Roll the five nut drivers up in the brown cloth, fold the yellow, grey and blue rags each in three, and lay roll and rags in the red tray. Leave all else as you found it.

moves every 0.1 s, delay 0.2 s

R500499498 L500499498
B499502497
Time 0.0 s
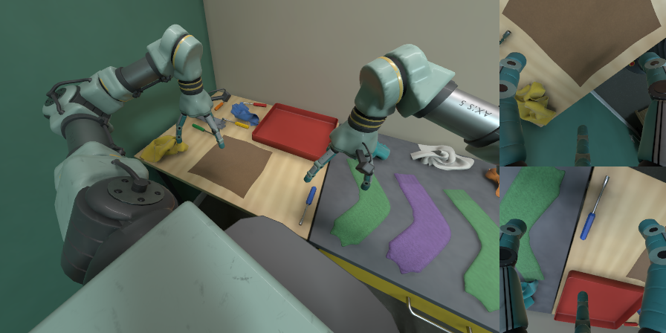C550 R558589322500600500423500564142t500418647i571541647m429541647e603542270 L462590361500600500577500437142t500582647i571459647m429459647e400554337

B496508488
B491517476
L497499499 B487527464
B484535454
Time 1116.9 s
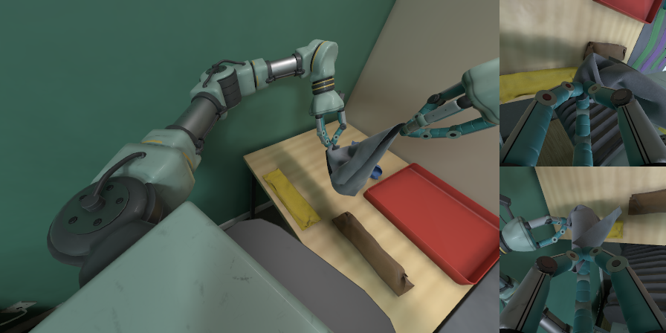C551 R581552317480590540474534410000t500494648i507502649m492506650e613498225 L564591350527583451587457476001t500508648i505496647m491495649e481551358

hold
Lm519511488
Lt500494495i493506493m511507491
Lt500510499i509496498m495497497
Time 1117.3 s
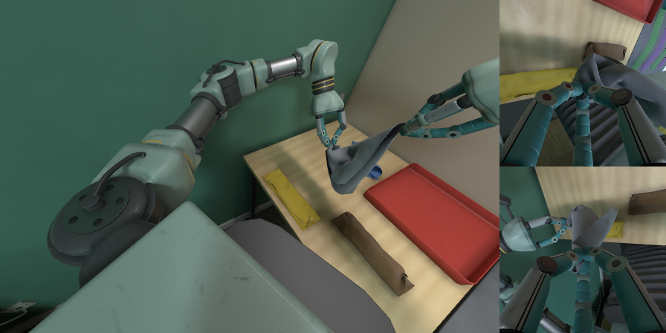C551 R581552317480590540474534410000t500494648i507502649m492506650e613498225 L564591350527583451587457476001t500508648i505496647m491495649e481551357

Lt500519499i521489499m482490498
Lt500524500i524487500m479488499
Li518490501
Li508495501m492495500
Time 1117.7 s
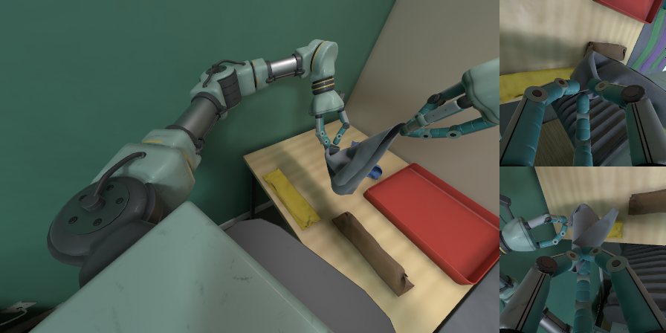C551 R581552317480590540474534410000t500494648i507502649m492506650e613498225 L564591350527583451587457476023t500521647i516491646m483491646e481551357

hold
hold
hold
hold
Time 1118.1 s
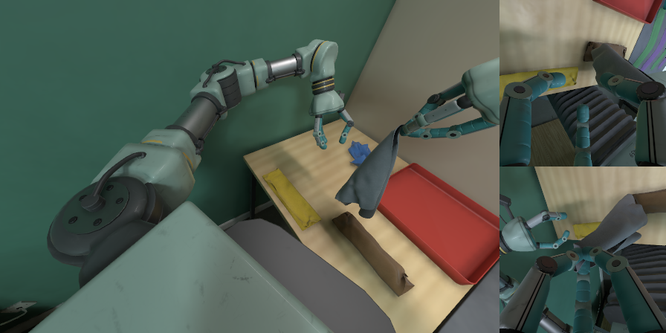C551 R581552317480590540474534410000t500494648i507502648m492506650e613498225 L564591350527583451587457476050t500533646i529483647m471484646e481551358

hold
hold
hold
hold
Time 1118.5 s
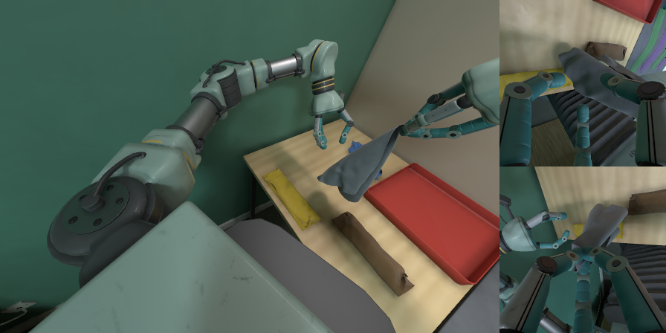C551 R581552317480590540474534410000t500494648i507502648m492506650e613498225 L564591350527583451587457476050t500533646i529483647m471484646e481551358

hold
hold
hold
hold
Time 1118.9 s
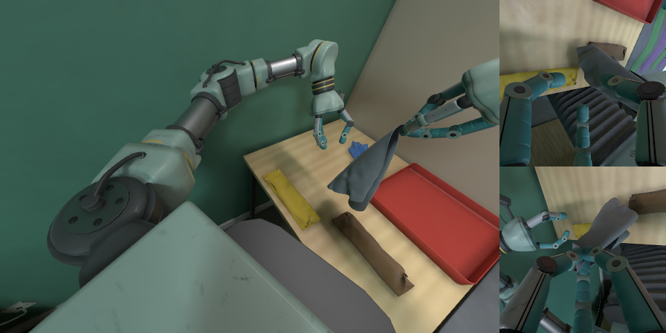C551 R581552317480590540474534410000t500494648i507502648m492506650e613498225 L564591350527583451587457476050t500533646i529483647m471484646e481551358

hold
hold
hold
hold
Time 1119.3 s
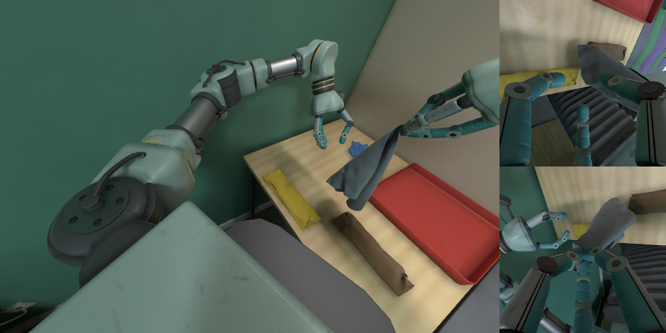C551 R581552317480590540474534410000t500494648i507502648m492506650e613498225 L564591350527583451587457476050t500533646i529483647m471484646e481551358

hold
hold
hold
hold
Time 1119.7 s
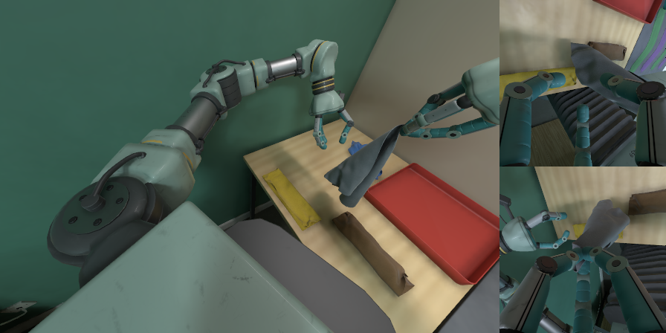C551 R581552317480590540474534410000t500494648i507502648m492506650e613498225 L564591350527583451587457476050t500533646i529483647m471484646e481551358

R500496497499500499500 L497499502499500499500t500495500i495503499m504502500
R500492496498499499500 L495499507497499499500
R500489496498498498500 L492499511495499498500i495503500m504502500
R499488496498498498500 L492500512493498498500i498501500
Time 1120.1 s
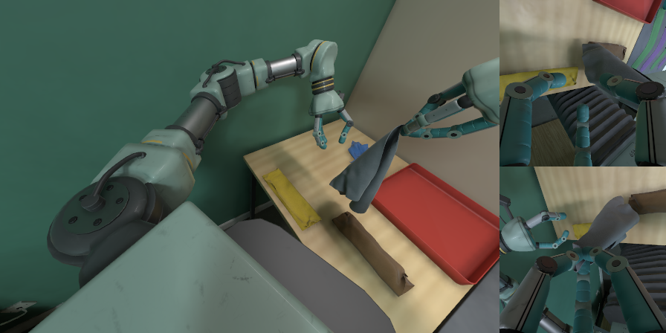C551 R581552316480590539475534409000t500494648i507502648m492506650e612498225 L563591350527582450587457477046t500531646i527484647m473484646e481551358

R500488496498498497500 L492503511491497498500t500495499i494504498m506504498
R500488495497499498500 L494506508487496498500t500498499i498502499m502501499
R500489495498499498500 L496510503484495499500t500495499i493504498m507504498
R501491496 L499512498482495499500t500501501i503499501m498499501
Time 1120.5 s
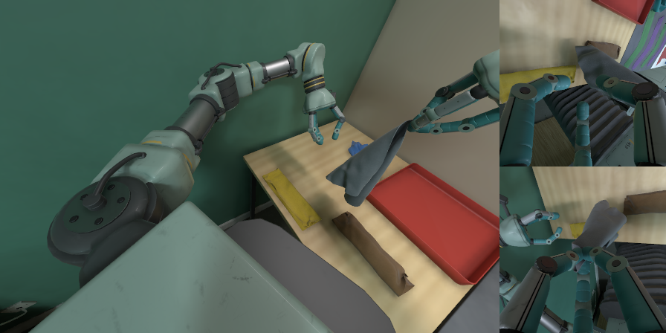C551 R581548315482591536478532408000t500494648i507502649m492506650e611496225 L561591355531577443587453484036t500526646i522487646m478487646e479553358

R501493497499500499500 L501513495483495500500
R501494498 L501511494486496500500
L500507495491497500500
R499497498
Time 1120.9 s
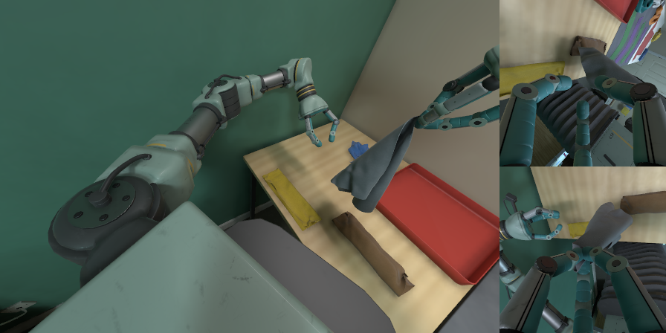C551 R582545314483592534479530407000t500494648i507502648m492506650e609494225 L561595355535563431587450499036t500526646i522488646m478487646e480560357

hold
hold
hold
hold
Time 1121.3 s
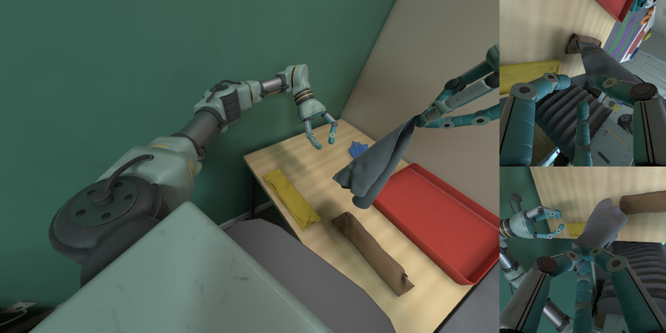C551 R581545314483593534479530407000t500494648i507502649m492506650e608493225 L561597354537559428587450504038t500526647i523487646m477487646e480563357

hold
hold
hold
hold
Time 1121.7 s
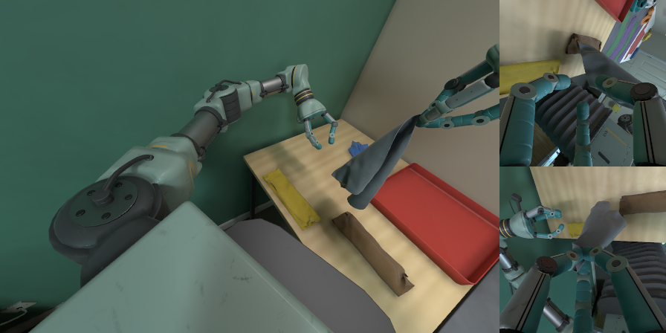C551 R582545314483593534479530407000t500494648i507502649m492506650e608493225 L561597354537559428587451504038t500526647i523487646m477487646e480563357

hold
hold
hold
hold
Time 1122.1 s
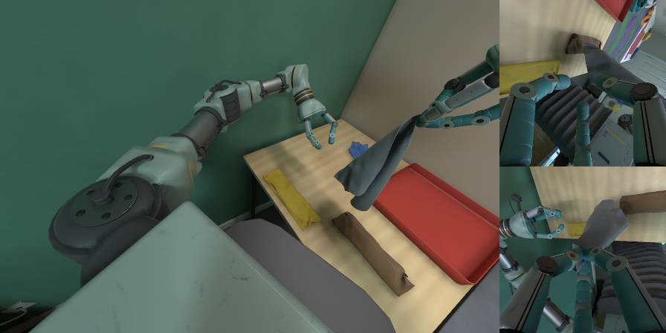C551 R581545314483593534478530407000t500494648i507502648m492506650e609493226 L561597354537559428587450504038t500526647i523487646m477487646e480563357

hold
hold
hold
hold
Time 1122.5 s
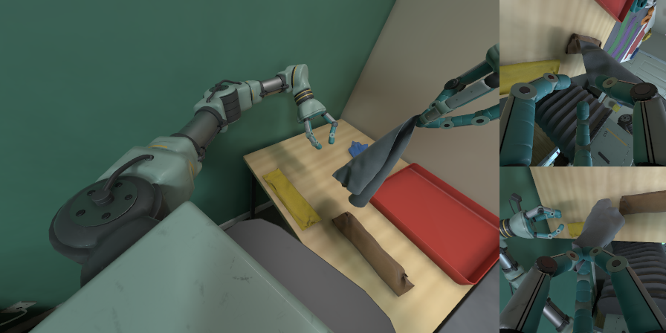C551 R581545314483593534478530407000t500494648i507502648m492506650e609493226 L561597354537559428587450504038t500526647i523487646m477487646e480563357

hold
hold
hold
hold
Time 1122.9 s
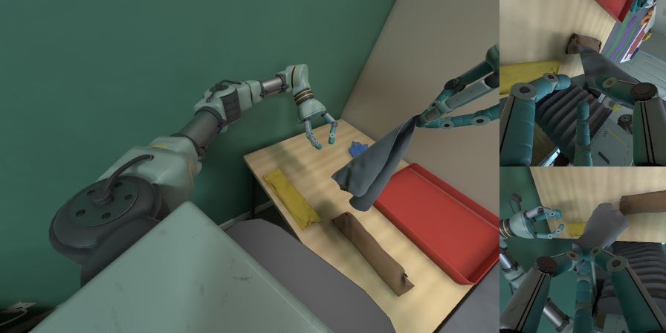C551 R581545314483593534478530407000t500494648i507502648m492506650e609493225 L561597354537559428587450504038t500526647i523487646m477487646e480563357

hold
hold
hold
hold
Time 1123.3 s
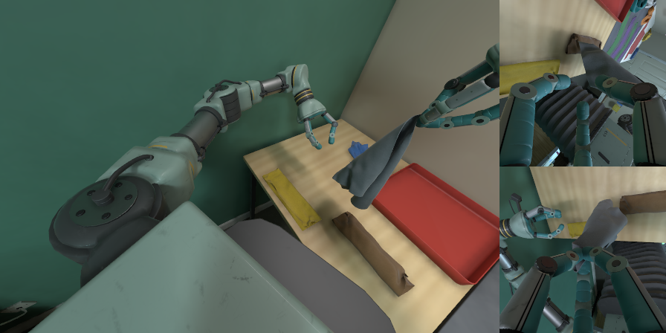C551 R581545314483593534478530407000t500494648i507502648m492506650e609493225 L561597354537559428587451504038t500526647i523487646m477487646e480563357

hold
hold
hold
hold
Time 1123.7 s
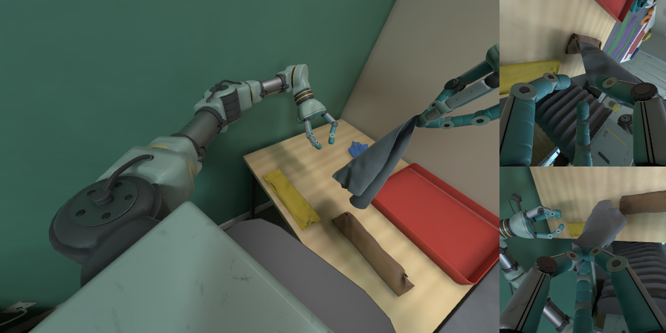C551 R581545314483593534478530407000t500494648i507502648m492506650e609493225 L561597354537559428587451504038t500526647i523487646m477487646e480563357

hold
hold
hold
hold
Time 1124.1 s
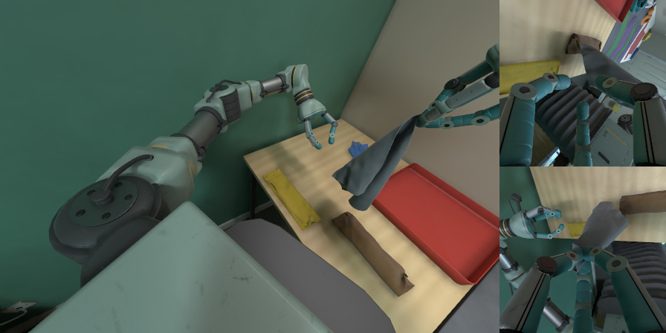C551 R581545314483593534479530407000t500494648i507502648m492506650e609493225 L561597354537559428587451504038t500526647i523487646m477487646e480563357

hold
hold
hold
hold
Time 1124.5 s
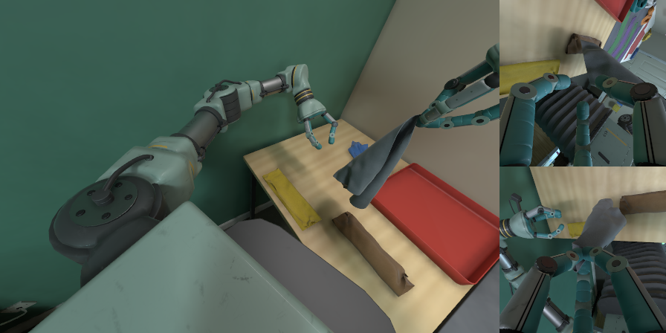C551 R581545314483593534479530407000t500494648i507502648m492506650e609493226 L561597354537559428587451504038t500526647i523487646m477487646e480563357

R502499499500505500500 L500499497500498500500
R504499500500510500500e496495501 L501498496499495500500
R506499500500515500500 L502498495499492500500
R506499500500518500500 L502498494498491500500
R506499501500519500500 L502498494498491500500
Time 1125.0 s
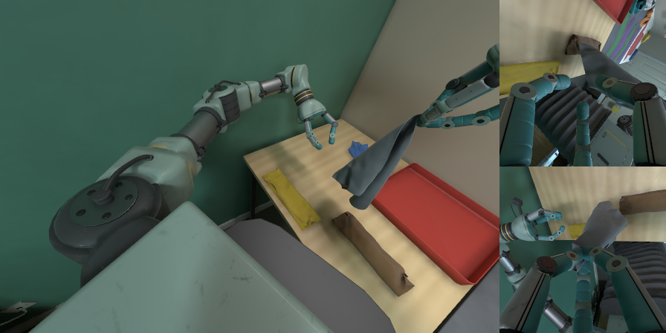C551 R582545315485593535474530408000t500494648i507502648m492506650e608493225 L561597354538559428587451506038t500526647i523487646m477487646e479563357

R507499501500520500500 L502498494498490501500e490513500
R508498502500520500500 L503497494499490501500
R508498501500520500500 L503498494499490501500
R508498501500519500500 L503497494498491500500
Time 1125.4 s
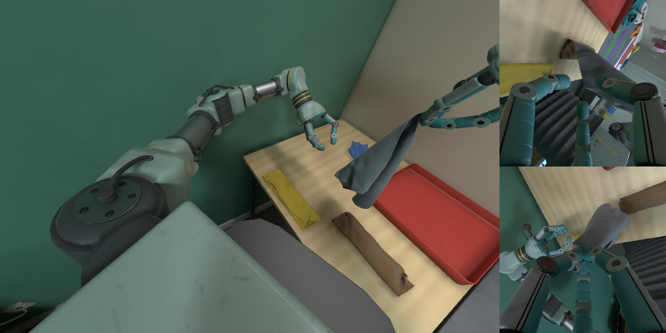C551 R585545315493593537454530417000t500494648i507502649m493506650e606490225 L562597352546557432586451517038t500526647i523487646m477487646e474567358

R507499501500519500500 L503497494498491500500
R507499501500520500500 L503498495498490500500
R507498501500520500500 L503498494499490500500
R508498501500520499500 L503498494499490500500
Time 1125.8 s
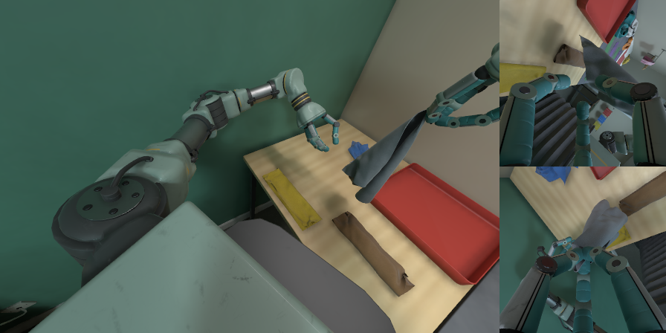C551 R588545316502593537435529430000t500494648i507502649m493506649e602487225 L564596351553556437584453528038t500526647i523487646m477487646e469570357

R508498502500519499500 L503497494498490500500
R508499502500519500500 L503497494498490500500
R507499502500519500500 L503498494498491501500
R508499501501520500500 L503498494499491501500
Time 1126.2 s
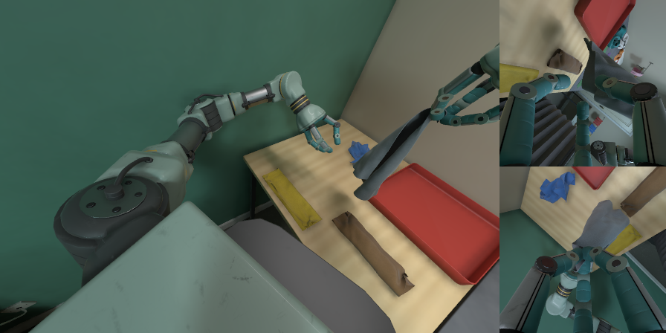C551 R591544317511593536419530449000t500494648i507502649m493506650e598484227 L565596350561555443579453539038t500526647i523487646m477487646e465573357

R507499501501520500500e485494512 L505497494499491500500
R507499501500520500500 L506497493499490500500
R507498502500520500500 L507497492499490500500
R507499502500520500500e492502516 L509497491499490500500
